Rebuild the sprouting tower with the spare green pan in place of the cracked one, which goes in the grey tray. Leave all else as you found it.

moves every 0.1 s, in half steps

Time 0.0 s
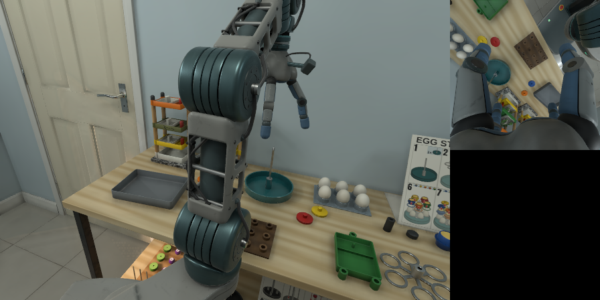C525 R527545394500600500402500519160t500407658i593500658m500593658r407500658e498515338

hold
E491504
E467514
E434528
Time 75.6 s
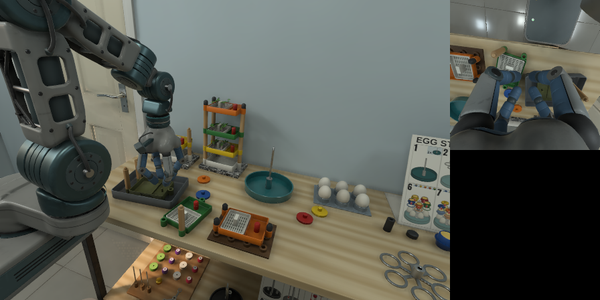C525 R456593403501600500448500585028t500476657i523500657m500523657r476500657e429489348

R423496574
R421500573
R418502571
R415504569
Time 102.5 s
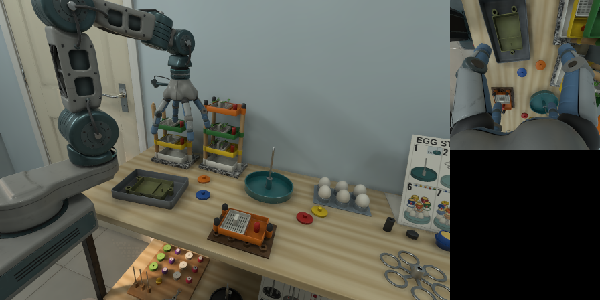C525 R468571442500600500591500542160t500407658i592500658m500592658r407500658e417490394

R560540422
R562542423
R564544424
R564544427
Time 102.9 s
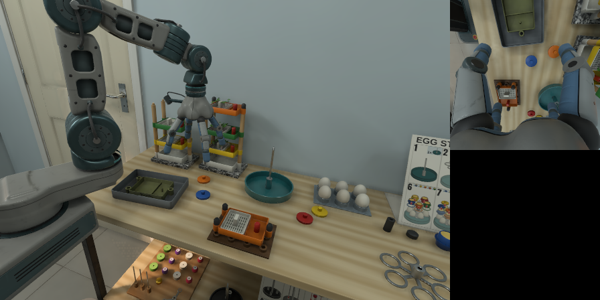C525 R482580426500600500591500542160t500407658i592500658m500592658r407500658e424490391

R565544430
R566544431
R566546431
R565548433
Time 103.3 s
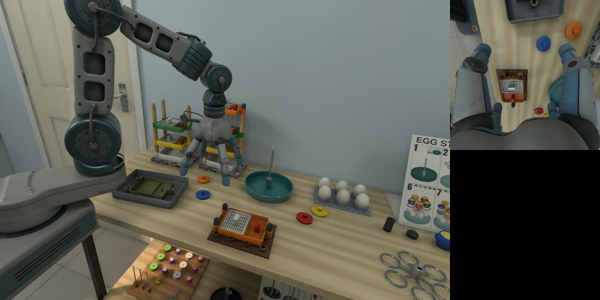C525 R496590410500600500591500542160t500407658i592500658m500592658r407500658e437491388

R567550434501502498500
R568552437
R565554437
R558552444
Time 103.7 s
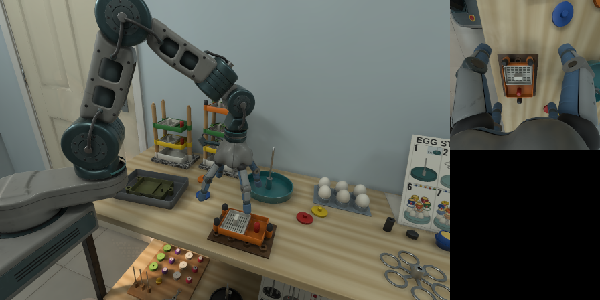C525 R510602396500600501591500541160t500407658i592500658m500592658r407500658e453495384

R551550455
R537540469
R521530483
R509516494
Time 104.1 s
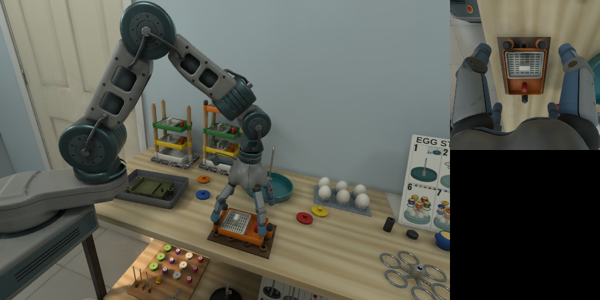C525 R518611389500600501591500541160t500407658i592500658m500592658r407500658e463500381

hold
hold
hold
R500500500
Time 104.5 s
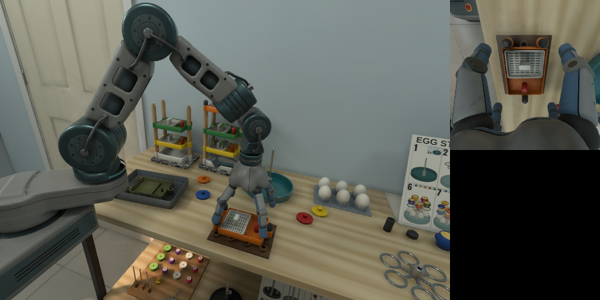C525 R519611389500600501591499541160t500407658i592500658m500592658r407500658e464500381

hold
R500506500t500501501i498500501m500499501r502500501
R500518500t500506502i490500503m500491503r510500503
R500530500499500502500t500502501i498500501m500499501r502500501
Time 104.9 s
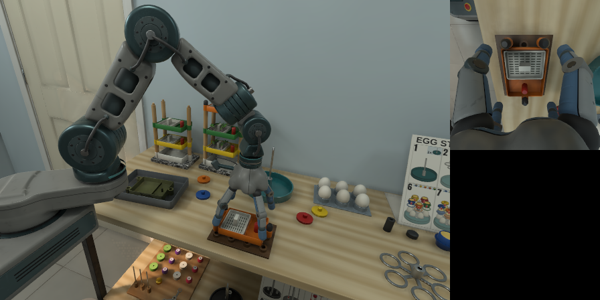C525 R519614388500600500591500541159t500411659i588500659m500588660r412500659e465500381

R500536500t500506502i490500503m500490503r510500503
R499536502498498499500t500512503i482500504m500482504r518500504
R497530501t500515504i476500505m500476505r524500505
R500522500t500501497i505500496m500505496r499500496
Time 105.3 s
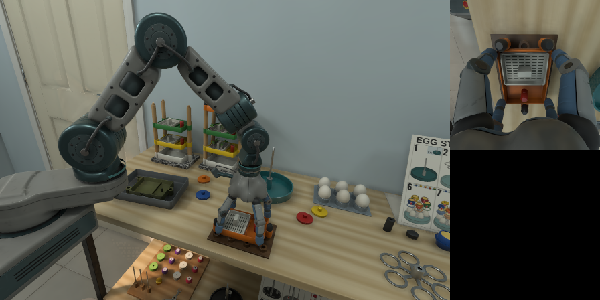C525 R519620389501600499591500541143t500418661i579500662m500580662r419500662e469503382

R498520499t500493498i506500498m500507498r495500498
R500520500t500501500i495500501m500495501r506500501
R500508500t500510503i481500504m500481504r518500504
Rt500514503i478500504m500478504r521500504
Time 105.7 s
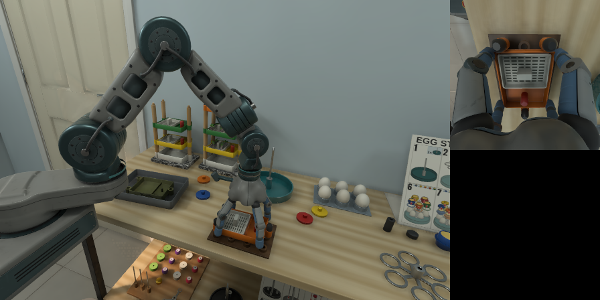C525 R519623388500600499591500542146t500417660i580500661m500582661r418500660e470505382

Rr520500504
Rr520500504
R500496500
R500484500
R500470500
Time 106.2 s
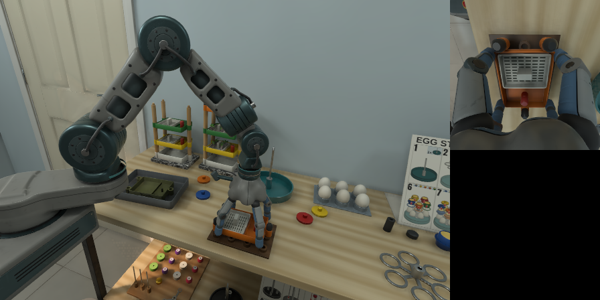C525 R519621388500600499591500542145t500417660i580500661m500581661r419500661e469504382

R500458500
R494452506
R484448518
R470446528
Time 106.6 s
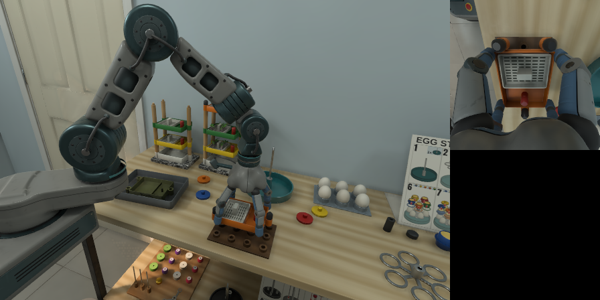C525 R517612390500600500591500542145t500417660i580500661m500581661r419500661e463499382

R460446539
R456448543
R453450546
R451452549501502503500
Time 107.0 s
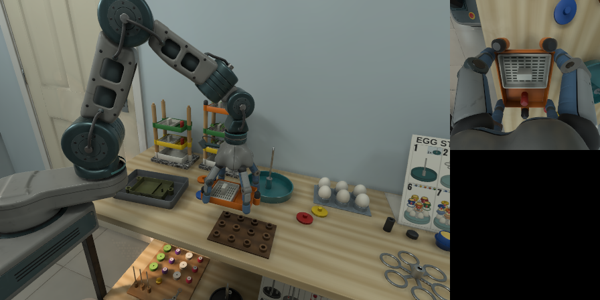C525 R508600399501600499591500541145t500417660i580500661m500581661r419500661e450494386

R450456551
R452458552
R452458552500500500500
R451458554
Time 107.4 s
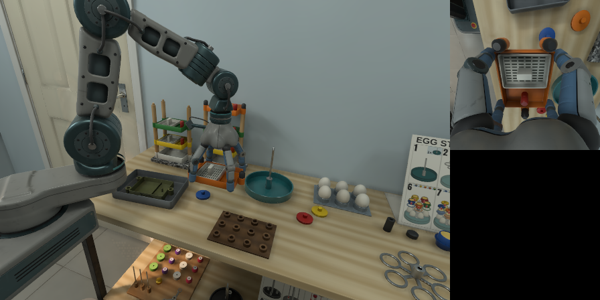C525 R497591410500600500591500541145t500417660i580500661m500581661r419500661e438491389

R451460554
R451462554
R452462555
R451462557
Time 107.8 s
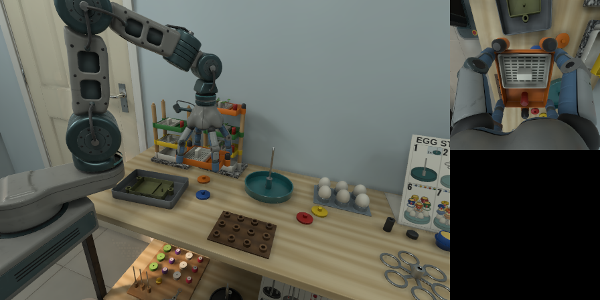C525 R487582422500600499591500541145t500417660i580500661m500581661r419500661e427490391

R453462558
R453464558
R453466558
R455466559502500501500
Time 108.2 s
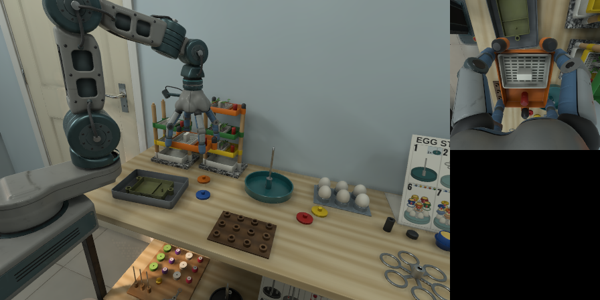C525 R476574435500600499591500541145t500417660i580500661m500581661r419500661e420490394

R455466562
R455466562
R457468563
R457468563
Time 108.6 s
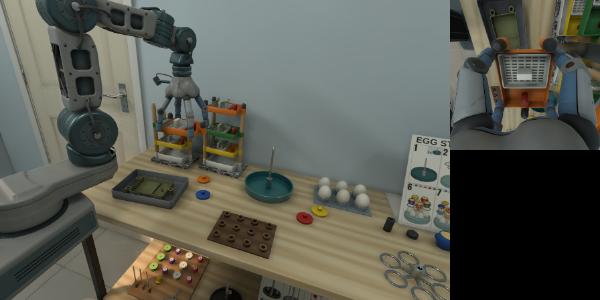C525 R466567448500600500591500540145t500417660i580500661m500581661r419500661e416490398

R459470564i481501503m499481503r519501503
R459472566i481501503m499481503r519501503
R462472569i481501503m499481503r519501503
R464472570i481501502m499481503r519501503
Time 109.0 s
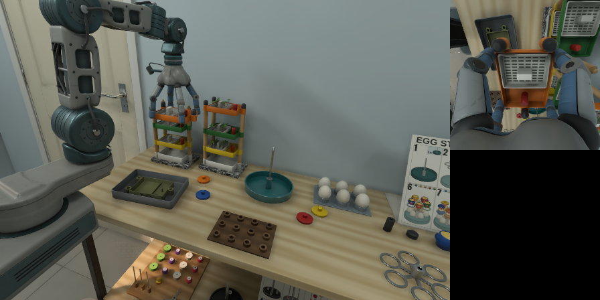C525 R457561462500600500592500540145t500417660i580500661m500581661r419500661e415490405

R468474572i481501502m499481503r519501503
R471478574i482501503m499481503r519501503
R475480575i482501503m499481503r519501503
R479482577i482501503m499481503r519501503
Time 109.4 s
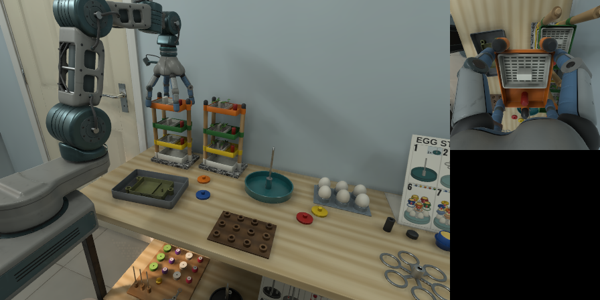C525 R451556478500600500591500540145t500417660i580500661m500581661r419500661e416492416

R484486580i481501503m498481503r519501503
R491492580502502501500i481501503m498481503r519501503e523528563
R496500576i481501503m498481503r519501503
R502508563i481501503m498481503r519501503
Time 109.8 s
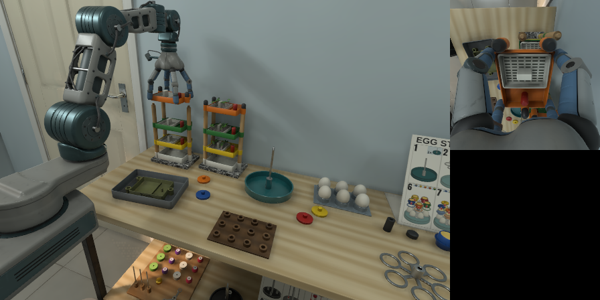C525 R449554496500600499592501539145t500417660i580500661m500581661r419500661e420498430

R501514546i481501503m498481503r519501503
R501512527i481501503m498481503r519501503
Ri481502503m498481503r519502503
Ri481502503m498481503r519502503
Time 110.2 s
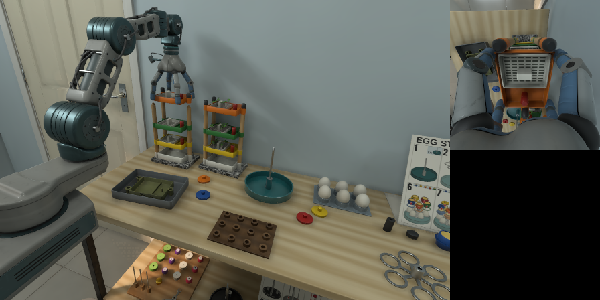C525 R449556502499600500592501540145t500417660i580500661m500581661r419500661e421502437

Ri481502503m498481503r519502503
Ri481502503m498481503r519502503
R500500500i481502503m498481503r519502503
R498504499i481502503m498481503r518502503
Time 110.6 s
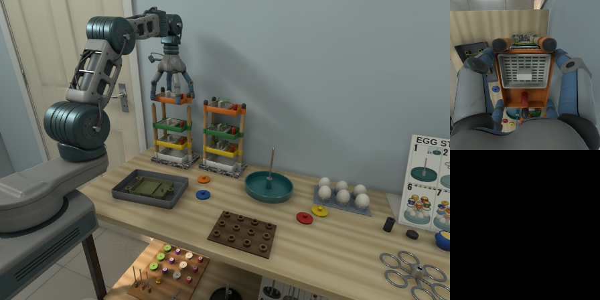C525 R449556502500600500592500540145t500417660i580500661m500581661r419500661e421502437

R498508499500498500500i481502503m498481503r518502503
R498508499i481502503m498481503r518502503
R500508500i481502503m498481503r518502503
R500508500i481502503m498481503r518502503
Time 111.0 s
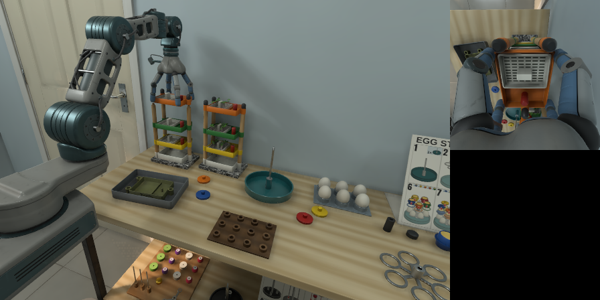C525 R449558502500600500591500540145t500417660i580500661m500581661r419500661e420502437

R501508498500500500500i481502503m498481503r518502503e504506505
R501508498i481502503m498481503r518502503e509512508
R500510500i481502503m498480503r518502503e511512505
R498510499i481502503m498480503r518502503e508510503
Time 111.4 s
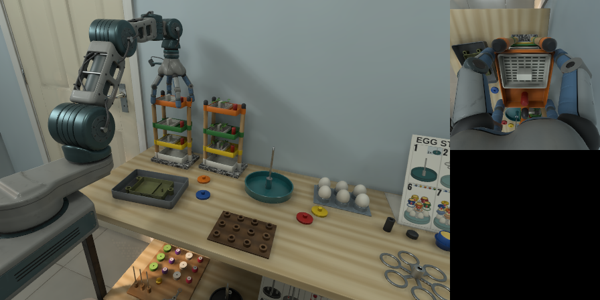C525 R449560502500600500592500540145t500417660i580500661m500581661r419500661e422504438

R498508499i481502503m498481503r518502503
Ri481502503m497481503r518502503
Ri481502503m497481503r518502503
Ri481502503m497481503r518502503
